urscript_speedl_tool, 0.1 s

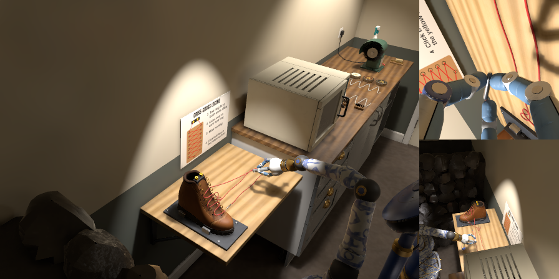R 304 1131 1485, -66 56 50, -16 54 -82, 19, tips 0 -11 147, 8 5 146, -28 16 147. Base. Camera 2038, 3 54 84, 100 -5 0

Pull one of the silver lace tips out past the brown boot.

speedl(in_tool([0.007, -0.001, -0.001, 0.00, 0.00, 0.00]), a=5)
rq_move(248)
set_thumb([0.000, 0.000, 0.000])
set_index([0.000, 0.000, 0.000])
set_middle([0.000, 0.000, 0.000])
set_base([0.000, 0.000, 0.00])
